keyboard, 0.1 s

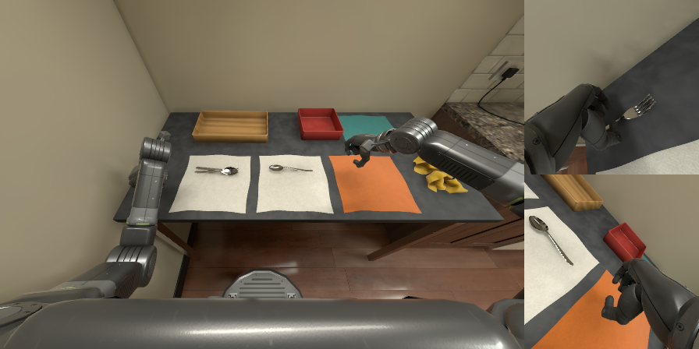R 328 480 433, 0 100 0, -26 0 97, 15, tips 17 26 106, 17 68 108, 7 44 74, -10 40 66, -22 39 59. L -412 556 373, 0 100 0, 100 0 0, 14, tips 17 -27 106, 18 -68 108, 6 -43 74, -10 -40 66, -22 -39 59. Base. Head 0 53. Camera 593, 0 80 60, 100 0 0

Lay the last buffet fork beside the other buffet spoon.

R> x1 L> f6 s4
